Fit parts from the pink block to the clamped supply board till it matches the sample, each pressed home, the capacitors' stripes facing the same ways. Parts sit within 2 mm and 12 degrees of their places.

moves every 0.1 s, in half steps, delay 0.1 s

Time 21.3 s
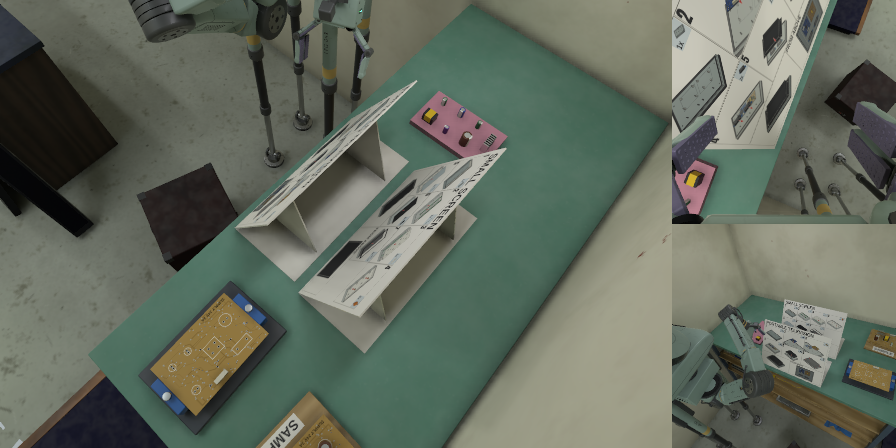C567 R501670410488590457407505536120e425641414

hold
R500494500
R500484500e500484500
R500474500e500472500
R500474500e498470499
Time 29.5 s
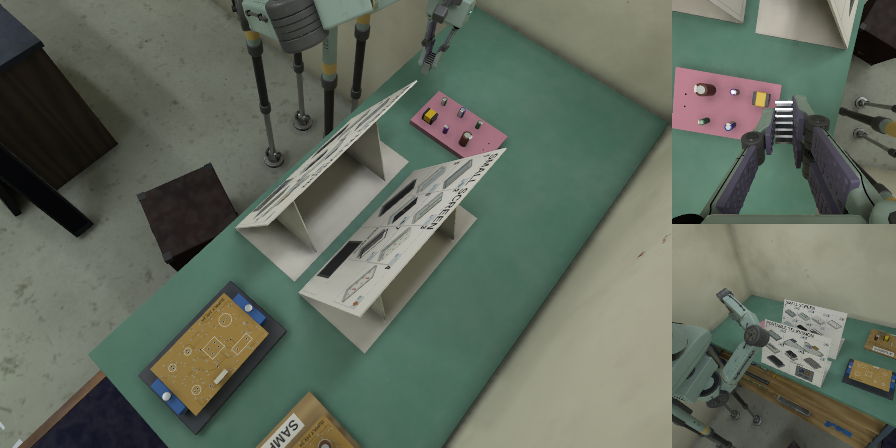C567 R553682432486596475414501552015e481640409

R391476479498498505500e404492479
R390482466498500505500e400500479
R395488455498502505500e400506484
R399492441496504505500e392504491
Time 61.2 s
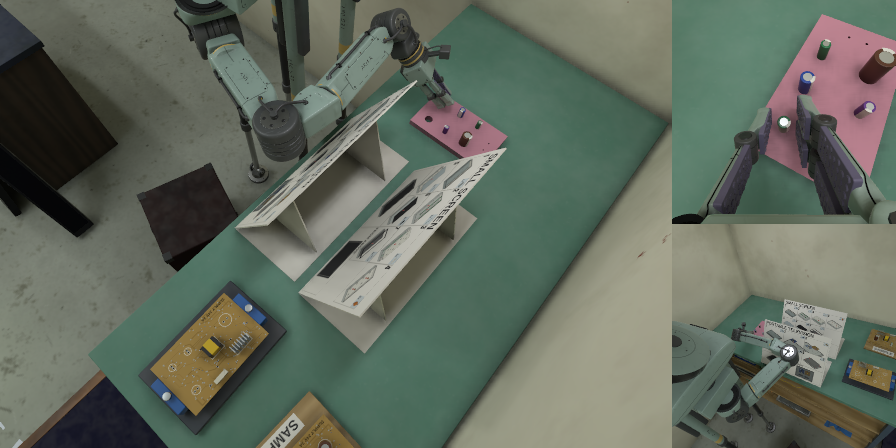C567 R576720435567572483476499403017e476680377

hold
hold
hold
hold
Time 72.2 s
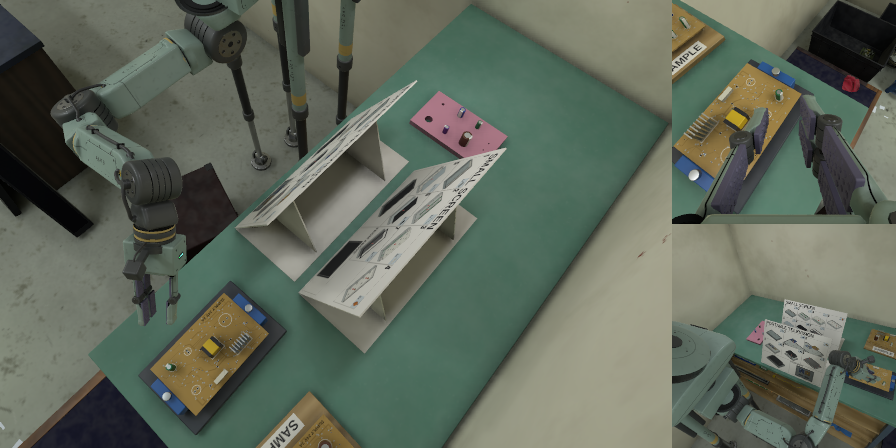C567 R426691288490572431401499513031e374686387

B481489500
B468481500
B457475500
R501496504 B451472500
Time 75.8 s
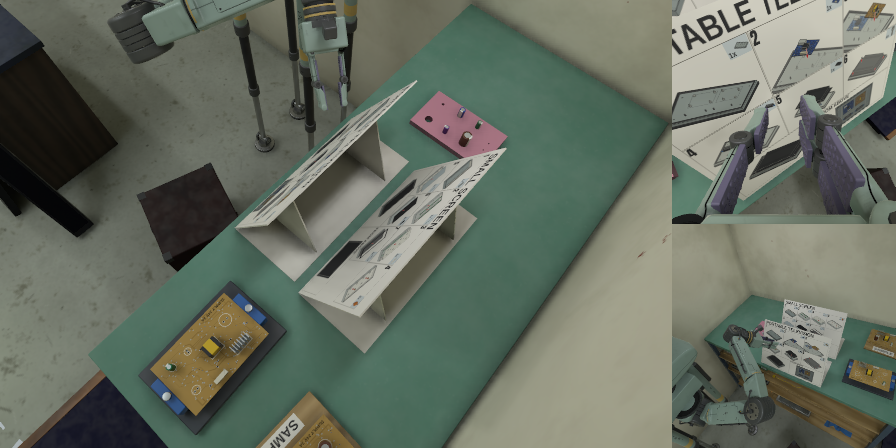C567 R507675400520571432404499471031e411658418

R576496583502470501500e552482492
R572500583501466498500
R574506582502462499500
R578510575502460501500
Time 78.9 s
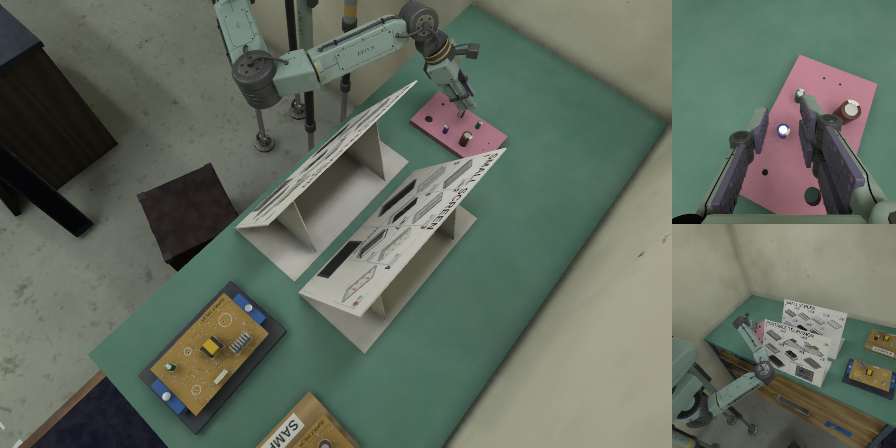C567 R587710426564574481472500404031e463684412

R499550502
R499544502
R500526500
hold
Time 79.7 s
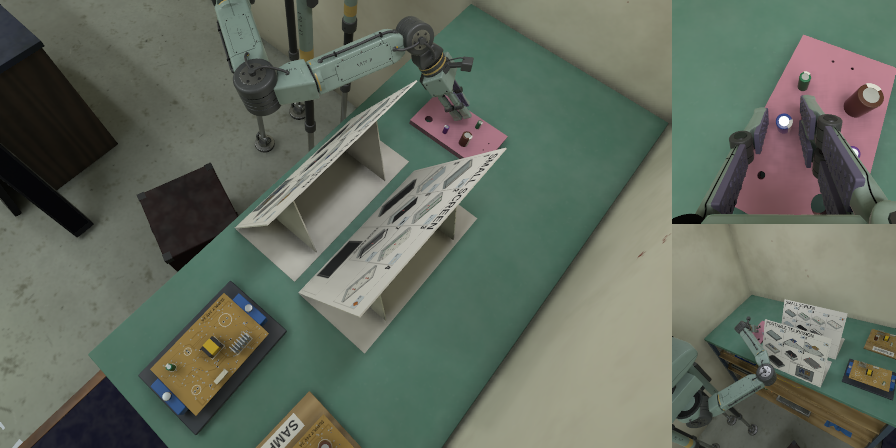C567 R587720426564574481472500404028e462689412

hold
hold
hold
hold
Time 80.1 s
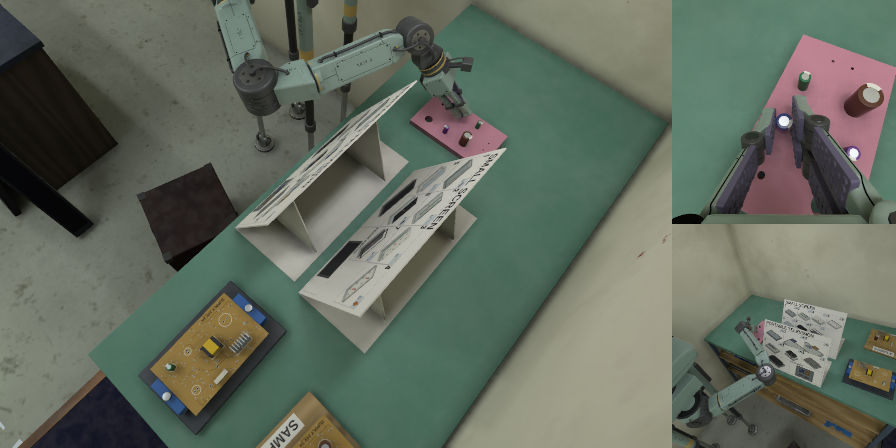C567 R587720426564574481472500404015e462689412

hold
hold
hold
R500498500500510500500
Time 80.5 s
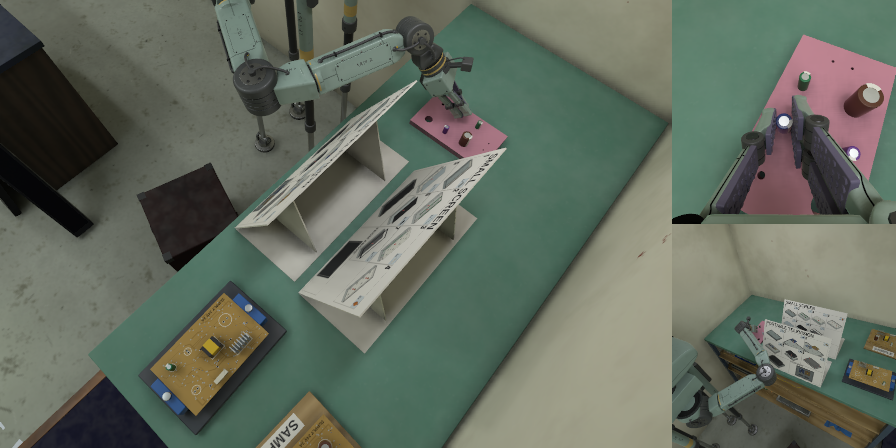C567 R587719426564574481472500404015e462689412

R500496500500522500500
R501498502498530499500
R501500502498534499500
R501500502500536500500
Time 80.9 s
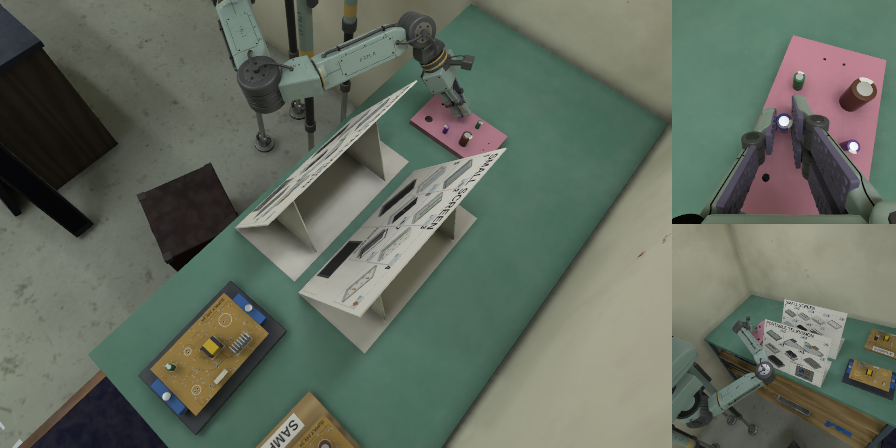C567 R587719426561574471457500410015e467686413

R500500500500538500500
R500500500500536500500
R501500502500536500500
R501500502500536500500
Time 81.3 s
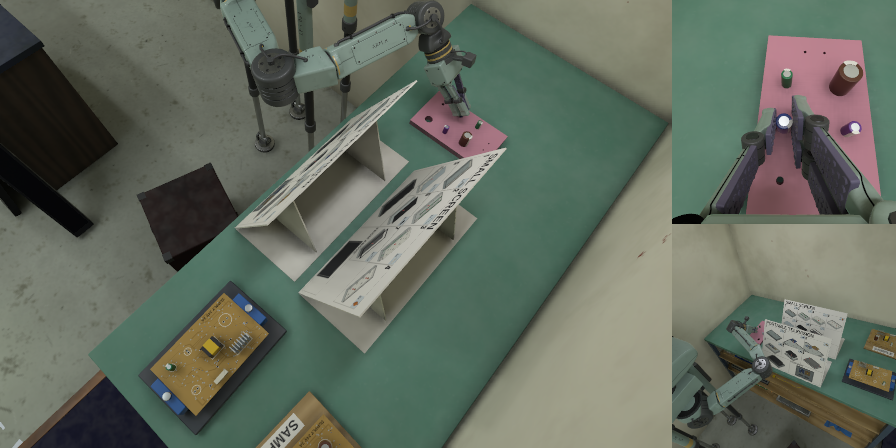C567 R587719427551574456435500424015e475684417

R501500502500538500500
R502500501500536500500
R502500501499536502500e546486528
R502500501498536501500
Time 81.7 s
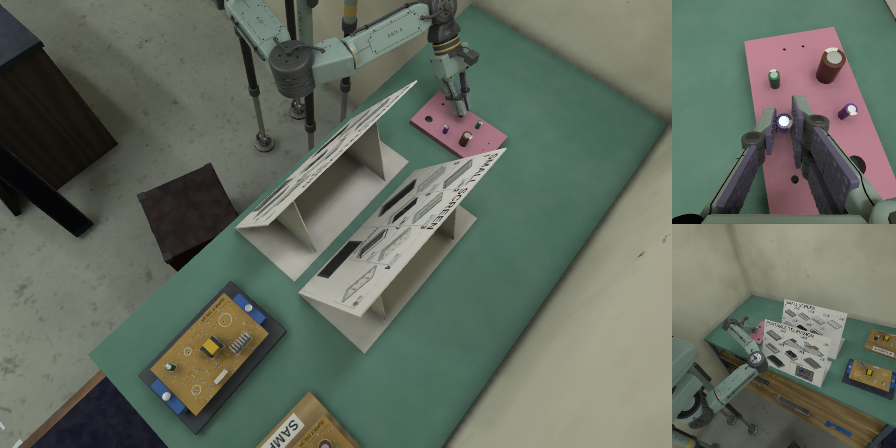C567 R587719427538574445417501444015e484682422

R501498502498538499500
R502502501500536500500
R502500501500536500500
R502500501500536500500
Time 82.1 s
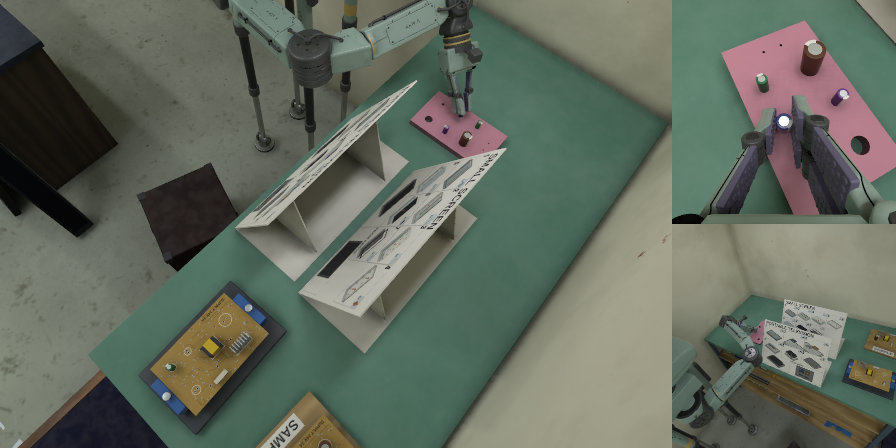C567 R587719427521574436405500469015e494682429

R500500500500534500500e534486533
R500502500500528500500e527478529
R500500500498520499500
R502502501500512500500
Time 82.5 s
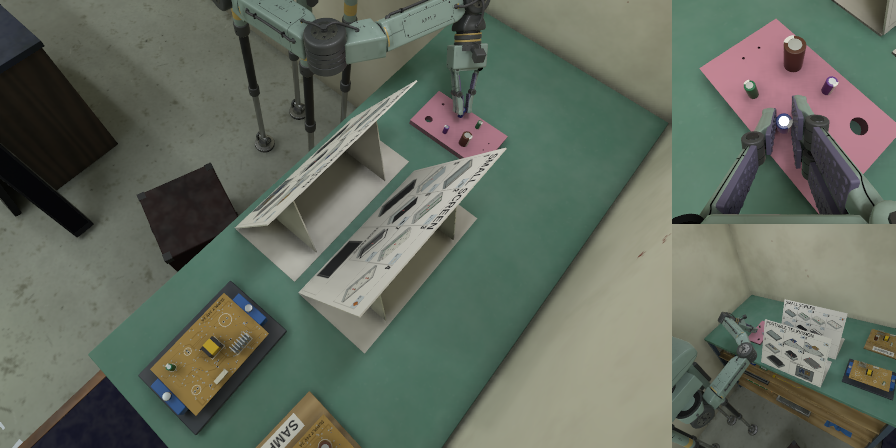C567 R588719427506574433400500491015e500679435

R500502500500504500513
hold
hold
hold
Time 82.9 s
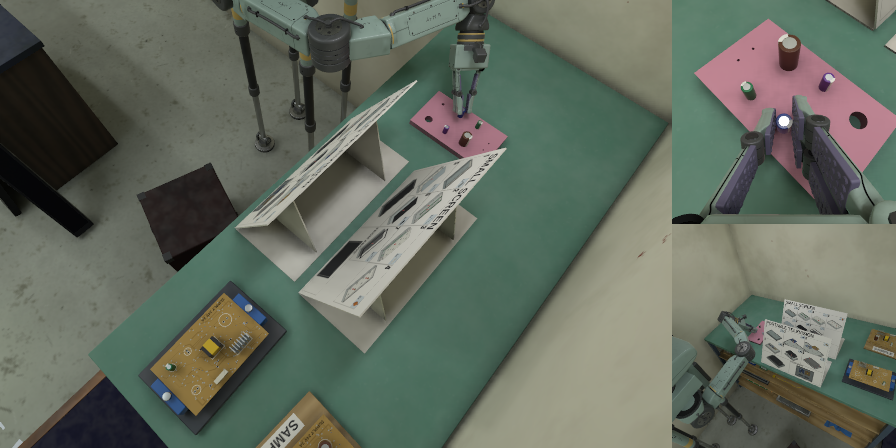C567 R588719427504574433400500494021e501679436

hold
hold
R500500500500498500500
R500498500500490500500
R500496500500480500500e476488481
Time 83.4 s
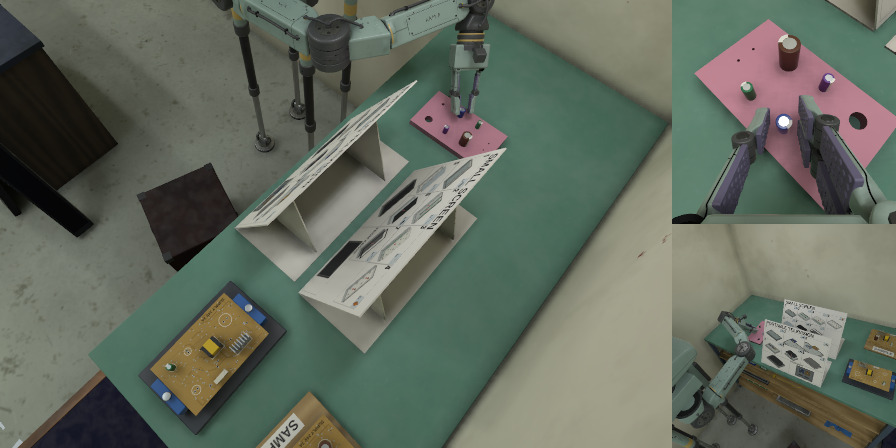C567 R588719427505574433400500493028e500679435

R500496500500470500500
R498498499500466500500
R498500499502464501500
R498502499502464501500
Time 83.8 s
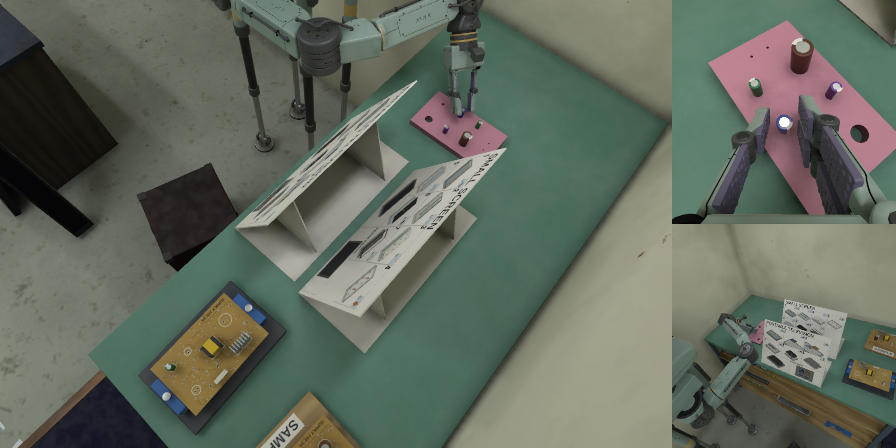C567 R587719427519574435404500472028e492677428

R498500499500464500500
R498500499500464500500
R499500498500464500500
R499500498500464500500
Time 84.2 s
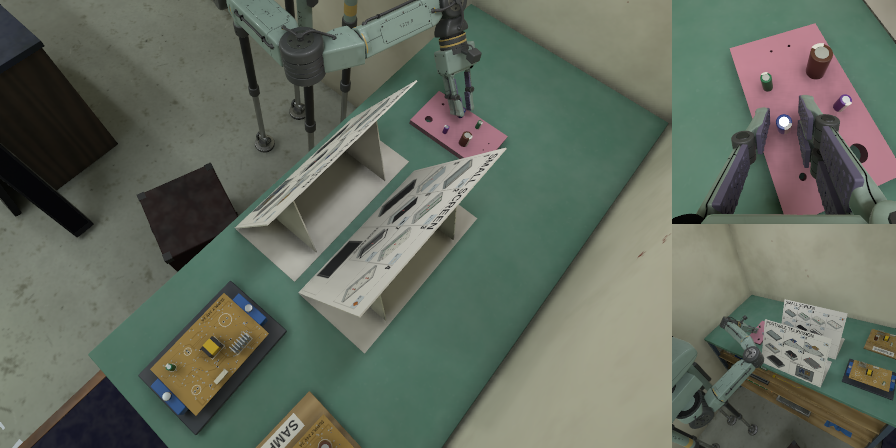C567 R587719427535574443415500447028e483678422

R501500498500464500500e452500473
R500502500502464501500
R498500499502464501500
R498500499500464500500
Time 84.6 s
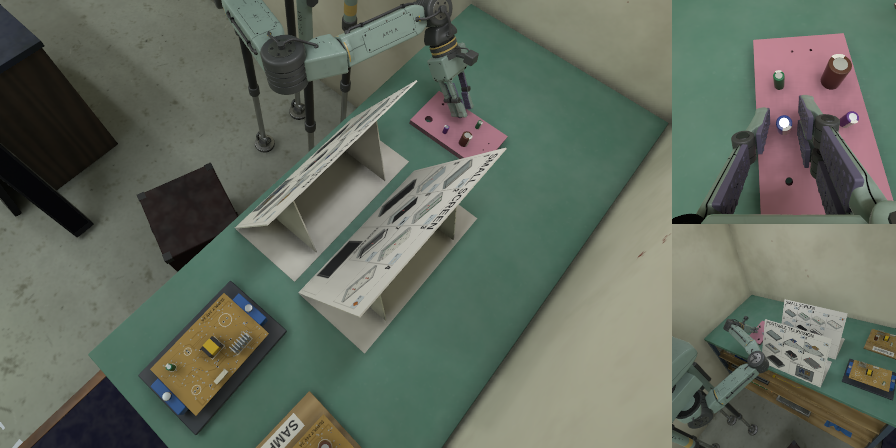C567 R587719427549574454432500427028e474679417

R499500498500464500500
R501500498500464500500
R499500496500464500500
R499502498502466501500
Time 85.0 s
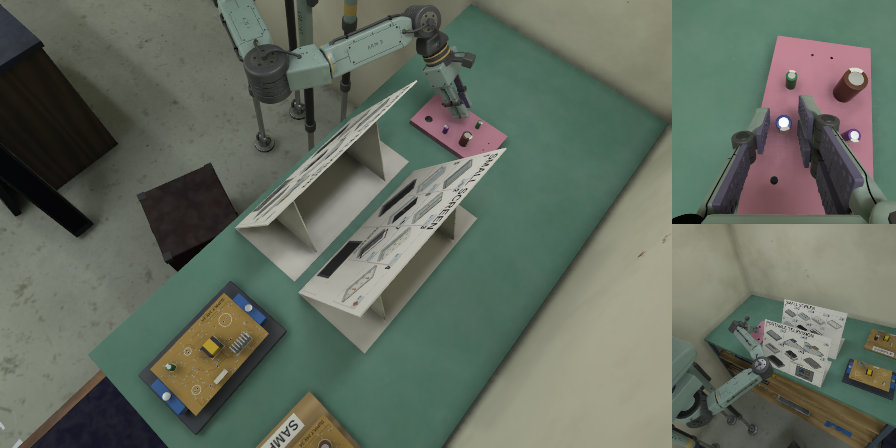C567 R587719426559574468453499412028e465682413

R500504500502470501500
R500502500501478498500
hold
R500502500500496500500
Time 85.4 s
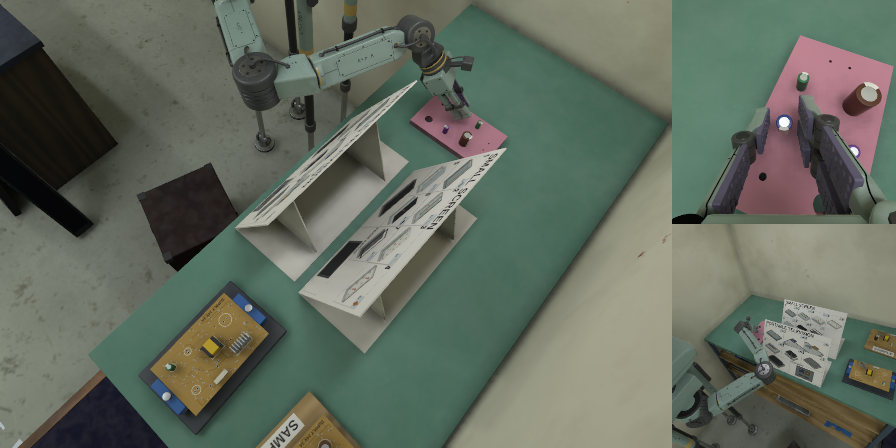C567 R587719426565574480471500404028e461685412

hold
R500500500500500500472
hold
hold
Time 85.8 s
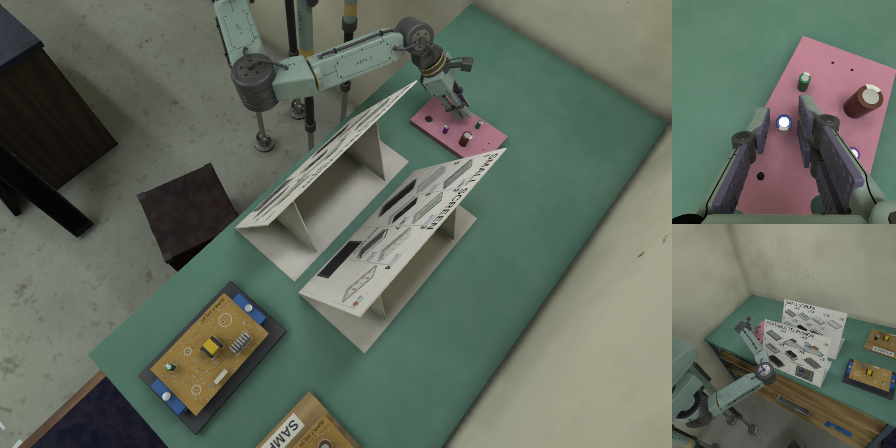C567 R587719426565574481472500404026e461685412

hold
hold
hold
hold
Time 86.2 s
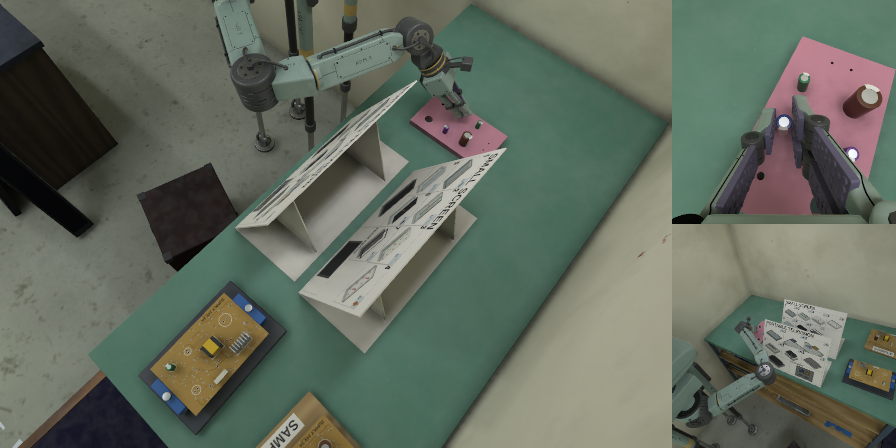C567 R587719426565574481472500404015e461685412

hold
hold
hold
hold
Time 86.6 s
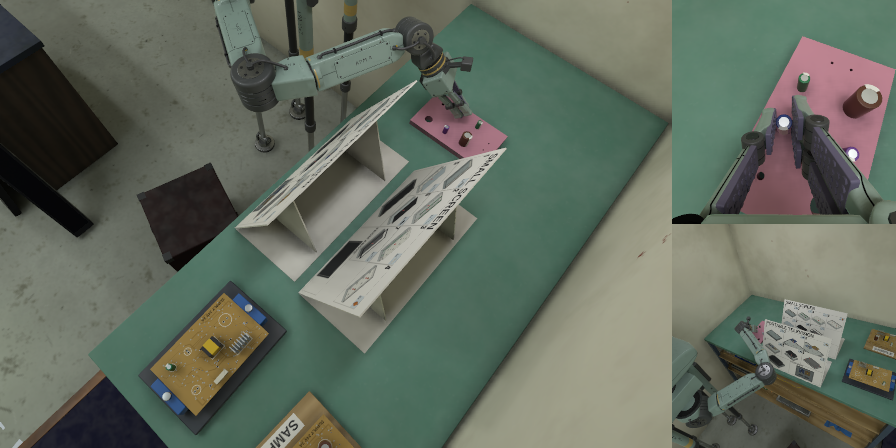C567 R587719426565574481472500404015e461685412

hold
R499502502
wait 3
R500480500
R498456501501502502500e501470502
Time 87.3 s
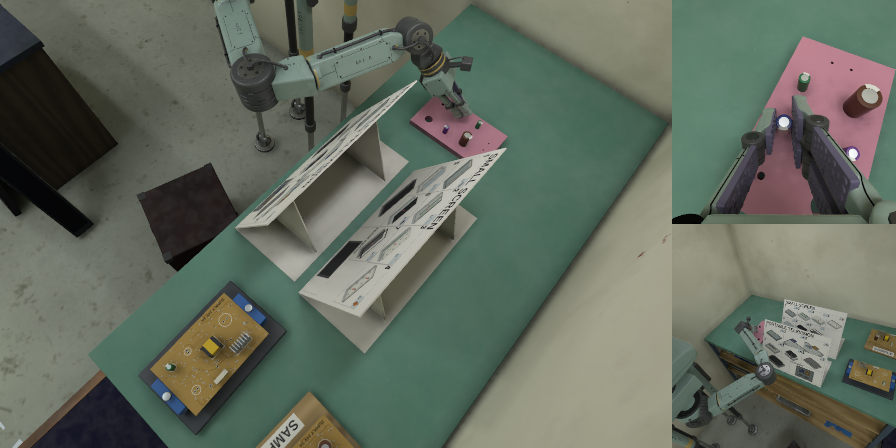C567 R586719426565574481472500404015e461684412

R484428506500508500500e494448505
R466414511500514500500
R446408515498522499500
R435412516500528500500
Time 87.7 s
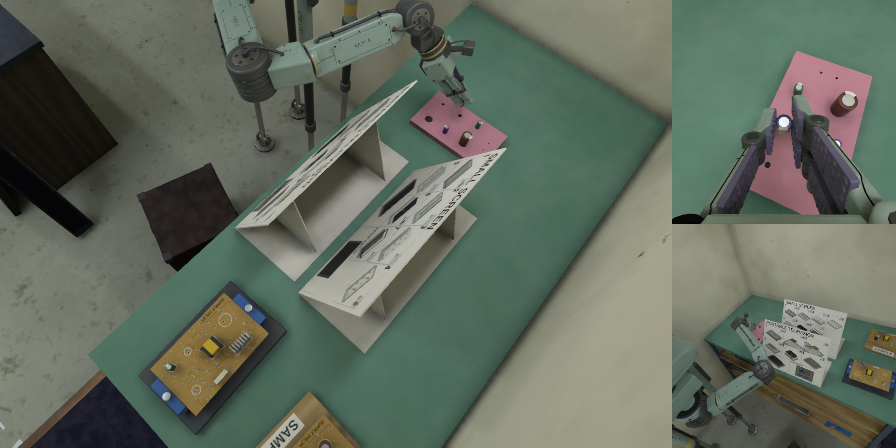C567 R581704428563574476465500406015e458673413

R429418515500530500500
R422422511500532500500
R416428503498532499500
R410432495498532499500e458462507
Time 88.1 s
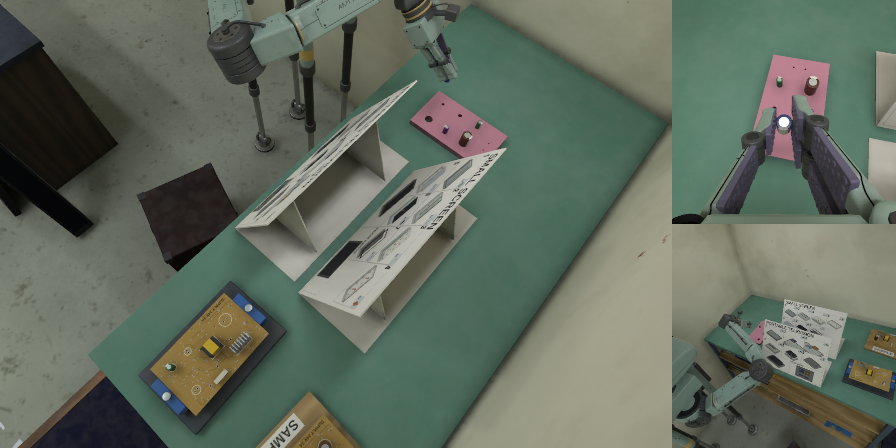C567 R566687431557573463445500416015e451661414

R407442483498532499500e461486499
R402448473500534500500
R400458463500534500500
R402464457498532501500
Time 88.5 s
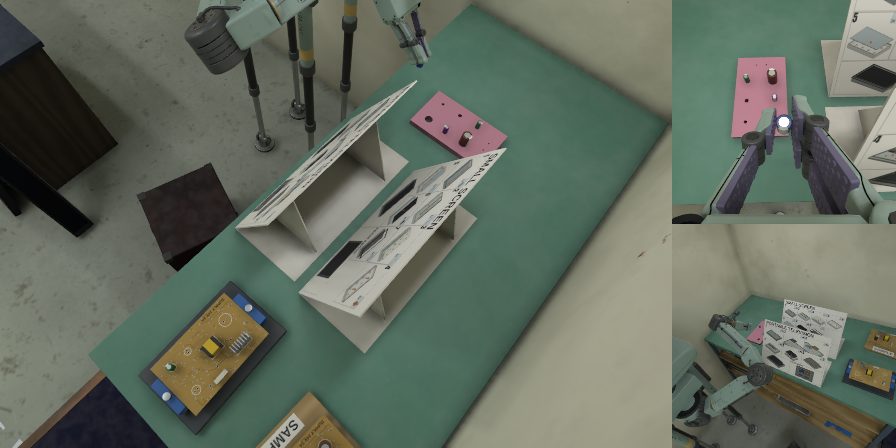C567 R546674427548572450427500431015e440657415

R404474449498528501500e422478511
R402480442500528500500e413482514
R404488437500528500500
R408494436498524499500
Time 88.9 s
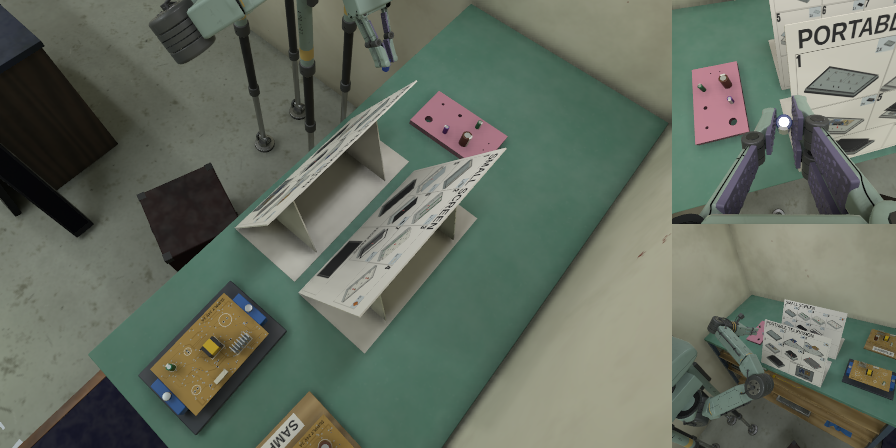C567 R525669416537572441415500448015e423655417

R410500430498524501500
R411504428500522500500
R414508429500520500500
R415510427498520501500
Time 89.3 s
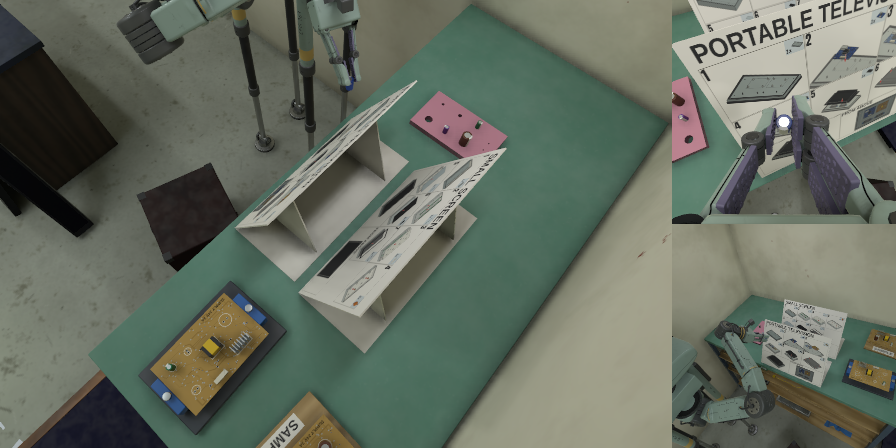C567 R506669401527571435407500462015e407660419

R417510426498520501500e435514523
R418512424498520499500e433506530
R420512425498520499500e442510529
R419514422498520499500e449518525
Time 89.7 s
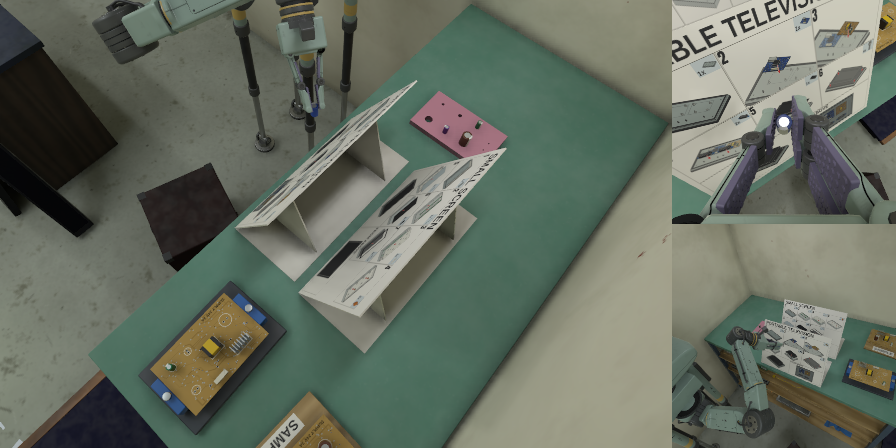C567 R489672385517571431403500476015e393663424

R420514423500520500500
R420516423500520500500
R425516422498520501500
R425518420498520501500
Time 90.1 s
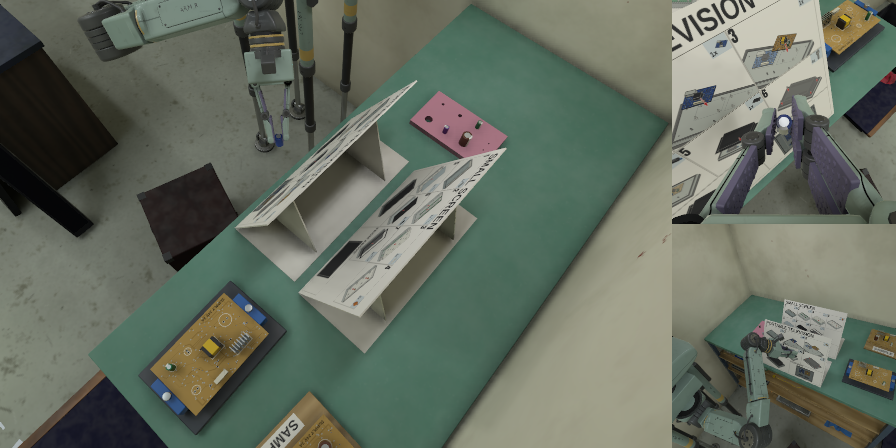C567 R472675369507571429400500490015e385668428

R427518416500520500500
R429522415500520500500
R435524414500518500500
R440526414500518500500e501510496
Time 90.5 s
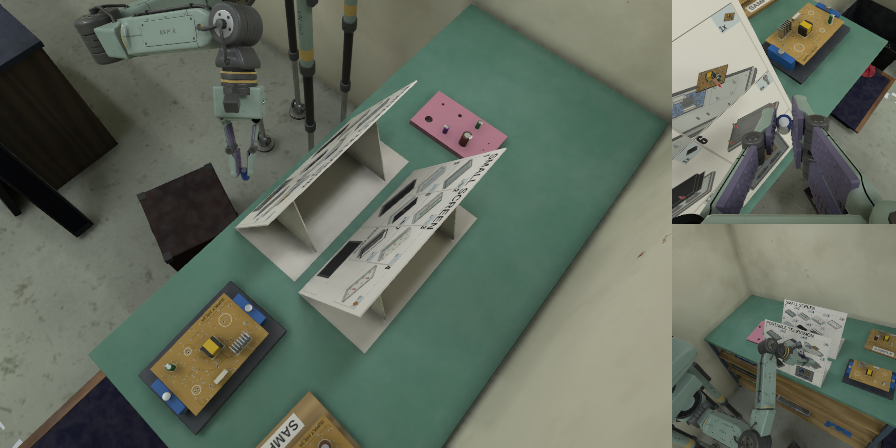C567 R457679351496571429400500505015e383672428

R445530411500518500500e509506492
R447532410500518500500
R453532411500516500500
R458530417500514500500
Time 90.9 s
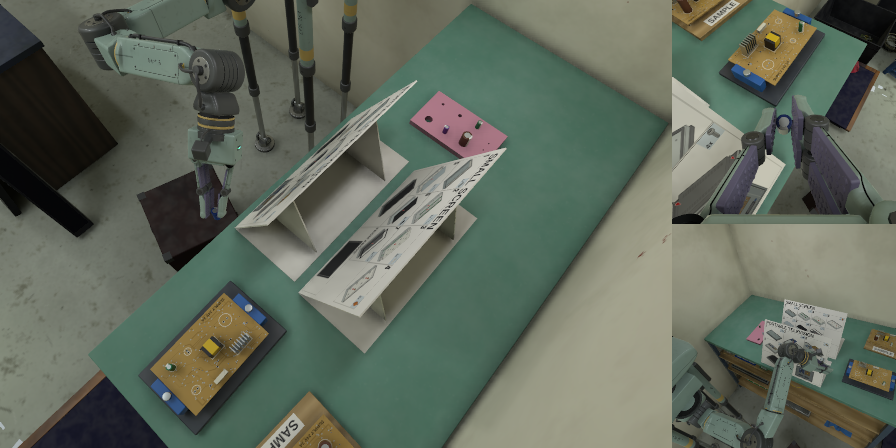C567 R444686332487572432402499518015e386674426

R468524432500512500500
R477518452500508500500
R490508476
hold
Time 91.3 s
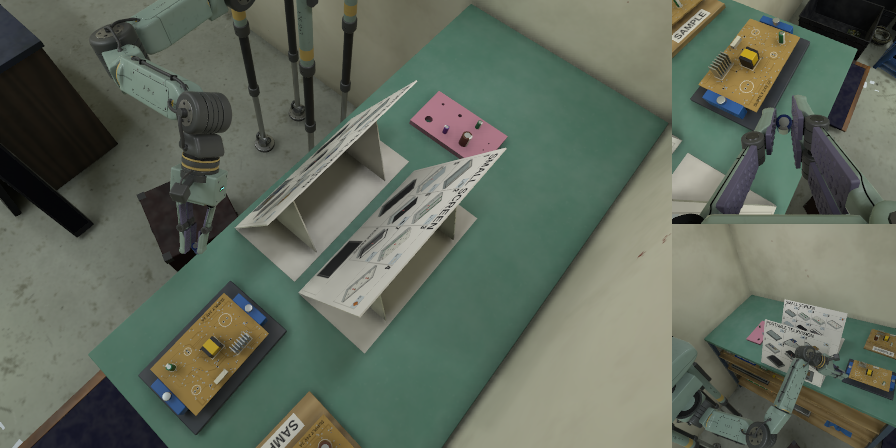C567 R437691319482572433403499525015e390676423

R502498499
hold
B501501500
B507504500
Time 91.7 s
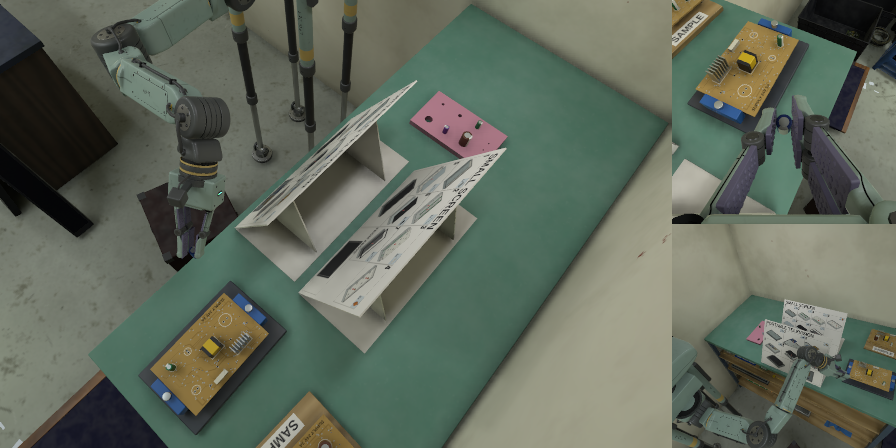C567 R437691319482572433403499525015e390676422

B519511500
R501504498500502500500 B532519500
B543525499
B549529499
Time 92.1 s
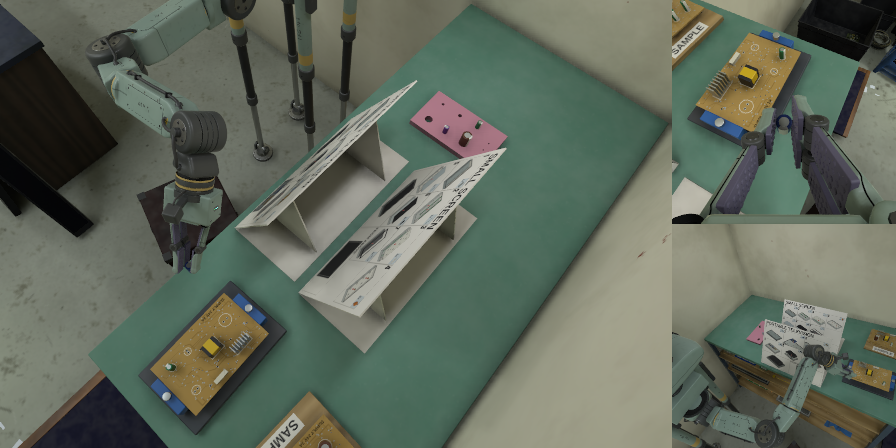C567 R436691305482572433403499526015e389676409

B552531499
B549529500
B543525500
B534520500
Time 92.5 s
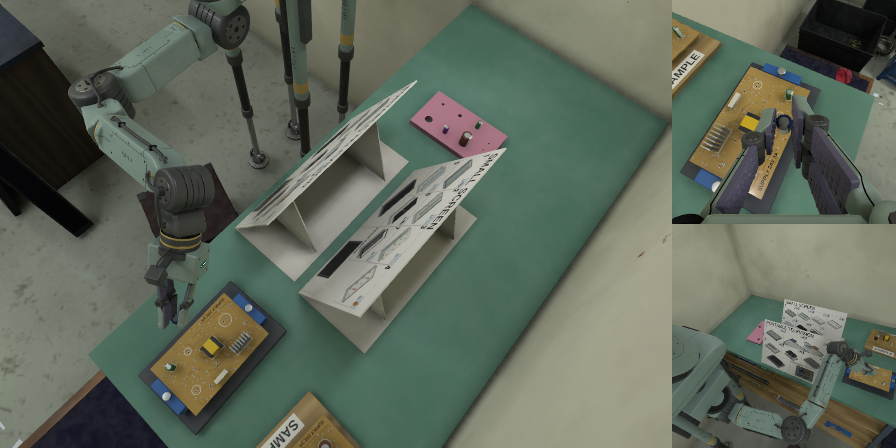C567 R433691281482572433403499526015e386676385

B521512500
hold
hold
hold
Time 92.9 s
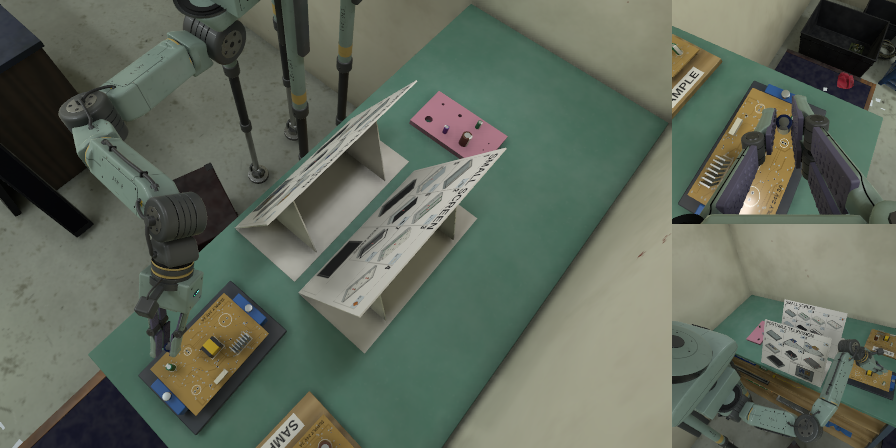C567 R432691275482572433403499526015e386676379

hold
hold
hold
hold
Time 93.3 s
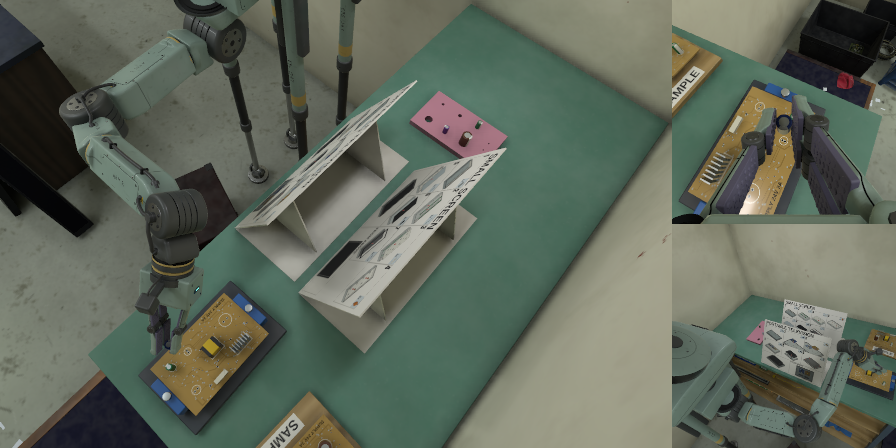C567 R432691275482572433403499526015e386676379

hold
R501502498
R505508489500506500500
R509518476500514500500
R516530459502524501500
R519538447502528499500
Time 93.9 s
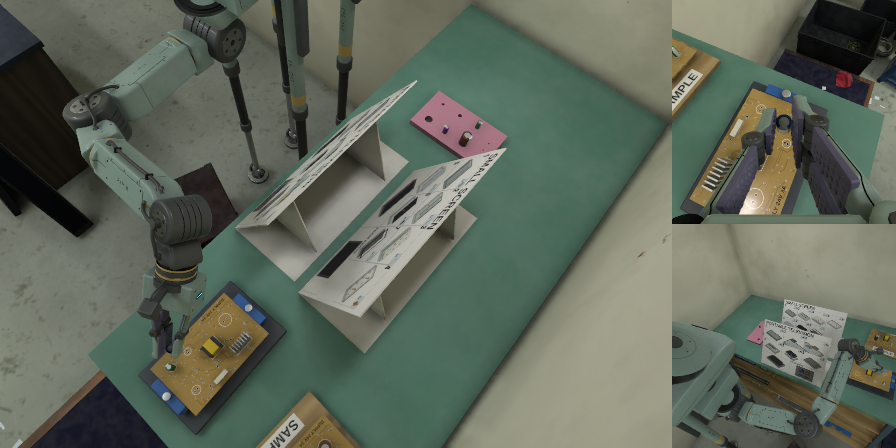C567 R434693272477572435405499532015e392676375

R523542442501532498500
R522544446500530500500
R519542457500524500500
R511538470500516500500
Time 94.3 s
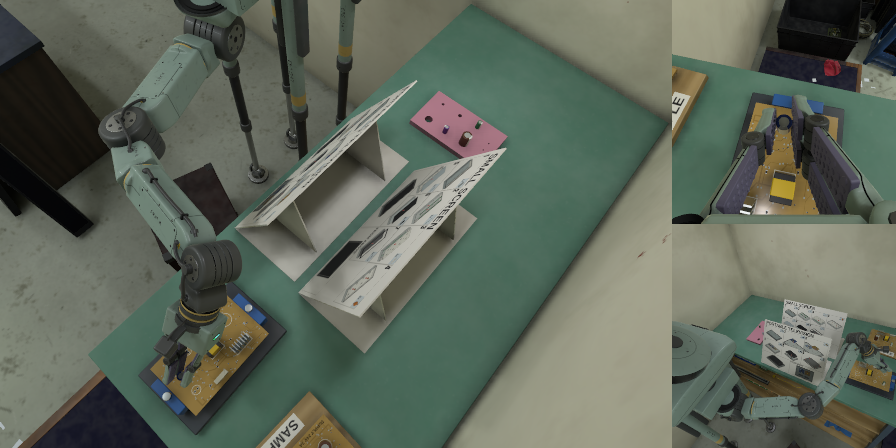C567 R438702260464574443415499552015e412678368

R504536485498510499500
R502536494
R501522498500500500500
hold
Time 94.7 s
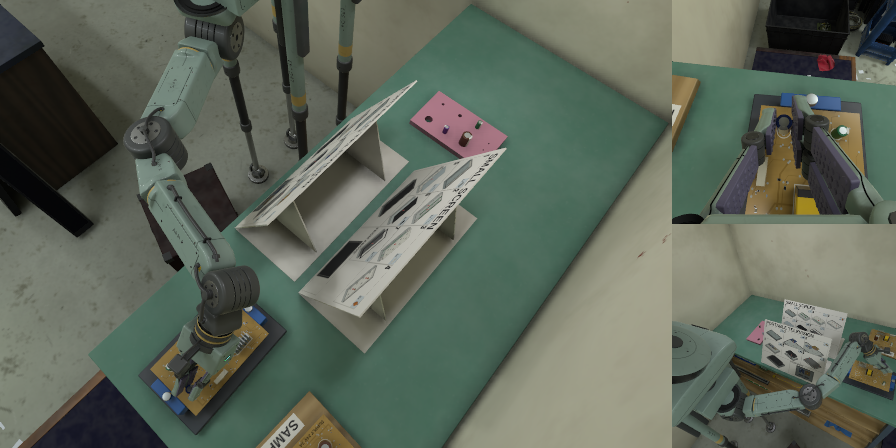C567 R439710257461573444418500557015e416682366

R500500500
hold
hold
hold
hold
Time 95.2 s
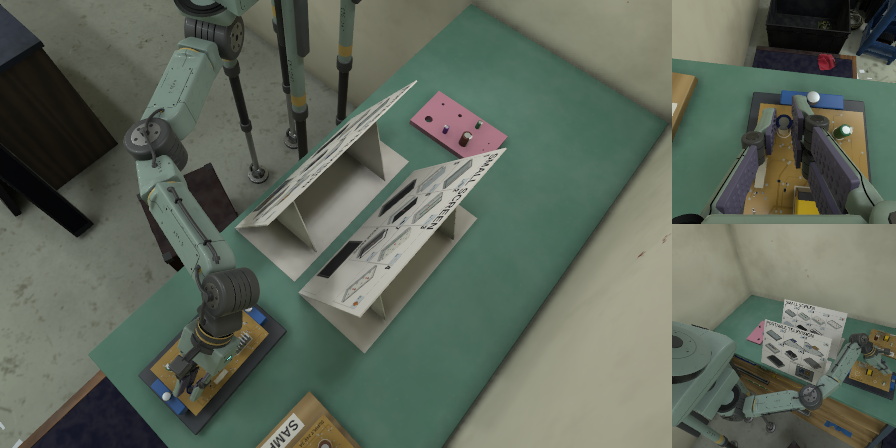C567 R439710257461574445418500557015e416682366

R499498502
hold
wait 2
R502506499
R502510499
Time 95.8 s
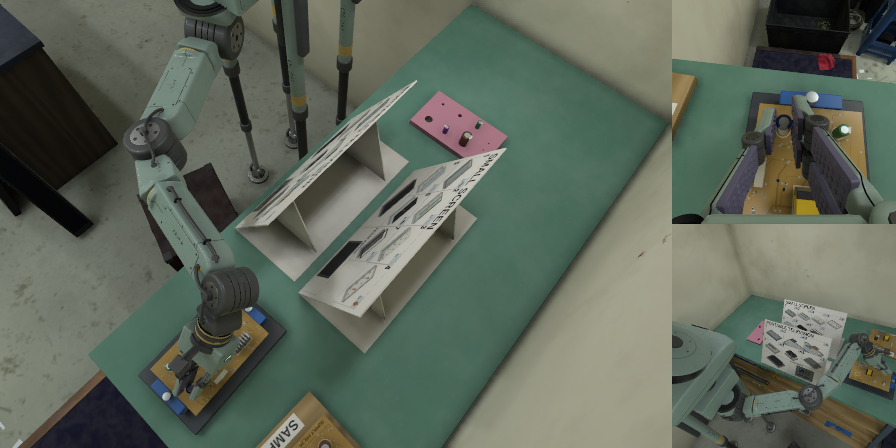C567 R439710257461574445418500557015e416682366

R502512499
R500512500
R500514500
R499522498
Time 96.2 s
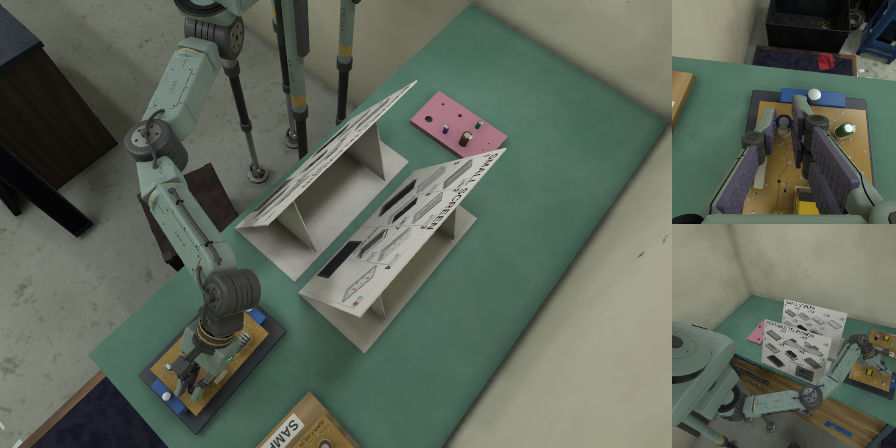C567 R439712257461574444418500557015e415683366

R499530498
R499536498
R499536496
hold
